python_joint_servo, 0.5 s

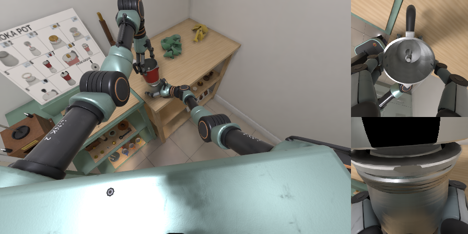R joints 36 -12 33 79 -47 -15, 679 79 804, 50 83 -25, 86 -51 0, 77, tips 0 -50 145, 12 45 148, -12 44 146. L joints 70 -16 36 -2 -107 167, 670 64 980, -3 -6 -100, 89 -46 0, 93, tips 0 54 146, 12 -55 147, -12 -56 147. Torso joints 687. Base. Camera 119 -8 1429, 46 -6 -88, -13 -99 0
right.servo_j([0.627, -0.204, 0.579, 1.382, -0.814, -0.258])
right.gripper.move(0.077)
right.move_thumb(0.000, -0.050, 0.145)
right.move_index(0.012, 0.045, 0.148)
right.move_middle(-0.012, 0.044, 0.146)
left.servo_j([1.214, -0.274, 0.632, -0.035, -1.865, 2.913])
left.gripper.move(0.093)
left.move_thumb(0.000, 0.054, 0.146)
left.move_index(0.012, -0.055, 0.147)
left.move_middle(-0.012, -0.056, 0.147)
torso.move(0.687)
base.move(0.000, 0.000, 0.000)

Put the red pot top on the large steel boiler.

right.servo_j([0.629, -0.204, 0.577, 1.378, -0.814, -0.252])
right.gripper.move(0.063)
right.move_thumb(0.000, -0.023, 0.143)
right.move_index(0.012, 0.038, 0.148)
right.move_middle(-0.012, 0.014, 0.141)
left.servo_j([1.170, -0.326, 0.689, -0.145, -1.872, 2.924])
left.gripper.move(0.078)
left.move_thumb(0.000, 0.023, 0.143)
left.move_index(0.012, -0.028, 0.146)
left.move_middle(-0.012, -0.030, 0.146)
